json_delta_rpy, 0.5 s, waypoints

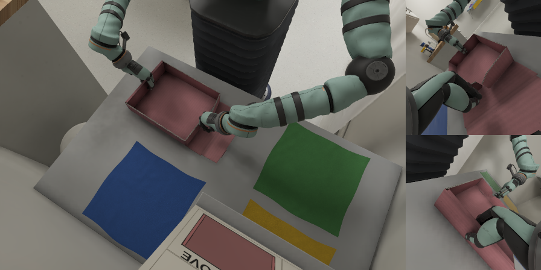R 405 -159 827, 0 1 -100, 0 100 1, 3, tips 12 33 103, 17 49 105, 4 49 105. L 444 122 844, 1 0 -100, -5 100 0, 0, tips 10 -37 102, 18 -40 105, 3 -42 106. Base. Camera 718 282 1598, -30 -21 -93, -51 86 -3

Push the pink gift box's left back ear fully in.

{"right": {"position": {"x": -0.3, "y": -0.4, "z": -1.7}, "rotation": {"roll": -0.1, "pitch": 0.0, "yaw": 0.0}, "grip": 0.00, "thumb": {"thumb_x": 2.8, "thumb_y": 28.9, "thumb_z": -16.0}, "index": {"index_x": -0.2, "index_y": -21.9, "index_z": -10.9}, "middle": {"middle_x": 0.1, "middle_y": -11.2, "middle_z": -5.3}}, "left": {"position": {"x": -62.3, "y": -10.4, "z": 0.4}, "rotation": {"roll": 0.0, "pitch": 0.2, "yaw": -0.1}, "thumb": {"thumb_x": -0.6, "thumb_y": -0.3, "thumb_z": -0.1}, "index": {"index_x": -0.3, "index_y": 1.2, "index_z": -0.7}, "middle": {"middle_x": -0.2, "middle_y": 1.4, "middle_z": -0.8}}, "base": {"forward": 0.1, "left": 0.1, "turn_left": 0.0}}
